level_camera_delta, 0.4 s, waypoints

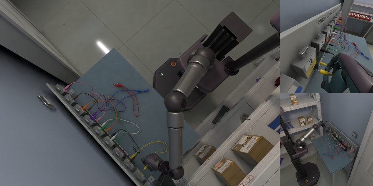R 37 1298 -227, -25 89 -37, -69 10 71, 1, tips 18 35 106, 19 56 108, 6 45 63, -10 43 56, -22 42 51. Base. Camera 1497, 0 99 15, 100 0 0

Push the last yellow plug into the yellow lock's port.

R497500499500500500499t501512493i503489494m500500500r500500500l501499501 B501500500
